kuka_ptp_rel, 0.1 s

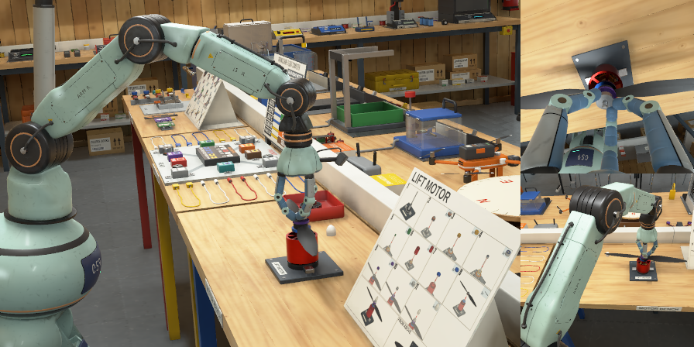R joints 14 39 72 1 62 105, 579 -148 130, 0 0 -100, -49 -87 1, 20, tips 0 -19 146, 4 16 142, -12 16 146. Torso joints 292. Base. Camera 604 -1868 662, -6 97 -25, 100 5 -6

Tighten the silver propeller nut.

PTP_REL {A1 -0.02, A2 0.08, A3 -0.06, A4 -0.05, A5 -0.18, A6 0.85}
GRIP(5.2)
SET_index({index_x 4.2, index_y -2.3, index_z 2.0})
